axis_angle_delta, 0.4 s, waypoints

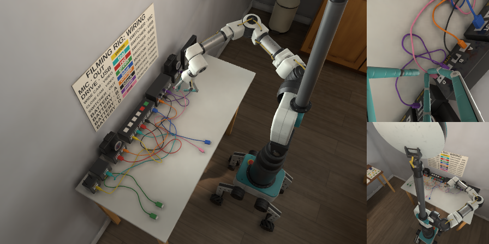R 664 -67 50, 41 2 -91, 91 6 41, 15, tips 0 -29 167, 6 2 199, -7 0 199. Base. Camera 146 858 1367, 25 -47 -85, -88 -47 0

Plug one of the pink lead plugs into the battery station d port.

position: 1.4 -0.3 -0.3; rotation: 0.07 -0.47 0.88 1.3; gripper: 2.8; thumb: 0.0 0.0 0.0; index: -2.2 -0.4 -0.9; middle: 2.3 -0.3 -0.9
base: 0.0 0.0 0.0
